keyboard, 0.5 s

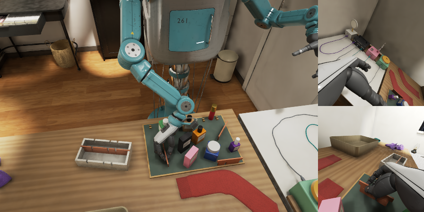R 32 756 418, 14 87 -48, -96 0 -27, 0, tips 16 41 124, 21 54 125, 2 52 125. L 586 494 683, -73 41 -55, -69 -44 58, 96, tips 15 12 123, 21 -106 124, 4 -106 125. Base. Camera 802, 0 74 68, 100 0 0

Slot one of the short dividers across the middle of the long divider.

R> a21 r29 w1 e1 j1
